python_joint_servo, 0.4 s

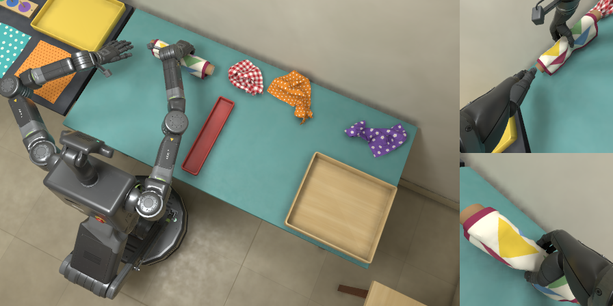R joints 96 -9 -73 26 53 -64 34, 742 23 75, 0 0 -100, 100 6 0, 49, tips 16 12 125, 21 76 125, 4 76 126, -13 75 122, -27 72 109. L joints 95 59 -74 110 64 -71 43, 560 243 131, 9 -1 -100, -98 17 -9, 29, tips 56 -104 74, 27 -143 97, 4 -153 102, -18 -145 98, -40 -122 85. Torso joints 187. Base. Camera -1 -554 1626, 26 11 -96, 42 -91 1
right.servo_j([1.681, -0.155, -1.272, 0.462, 0.925, -1.112, 0.600])
right.gripper.move(0.049)
right.move_thumb(0.016, 0.012, 0.125)
right.move_index(0.021, 0.076, 0.125)
right.move_middle(0.004, 0.076, 0.126)
right.move_ring(-0.013, 0.075, 0.122)
right.move_little(-0.027, 0.072, 0.109)
left.servo_j([1.655, 1.027, -1.285, 1.923, 1.120, -1.243, 0.749])
left.gripper.move(0.029)
left.move_thumb(0.056, -0.104, 0.074)
left.move_index(0.027, -0.143, 0.097)
left.move_middle(0.004, -0.153, 0.102)
left.move_ring(-0.018, -0.145, 0.098)
left.move_little(-0.040, -0.122, 0.085)
torso.move(0.187)
base.move(0.000, 0.000, 0.000)

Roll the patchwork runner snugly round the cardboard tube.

right.servo_j([1.675, -0.078, -1.398, 0.623, 0.992, -1.118, 0.711])
right.gripper.move(0.034)
right.move_thumb(0.016, 0.034, 0.122)
right.move_index(0.021, 0.067, 0.124)
right.move_middle(0.004, 0.069, 0.125)
right.move_ring(-0.013, 0.073, 0.122)
right.move_little(-0.028, 0.072, 0.109)
left.servo_j([1.653, 1.026, -1.287, 1.923, 1.118, -1.241, 0.749])
left.move_thumb(0.055, -0.104, 0.074)
left.move_ring(-0.018, -0.144, 0.098)
left.move_little(-0.040, -0.123, 0.086)
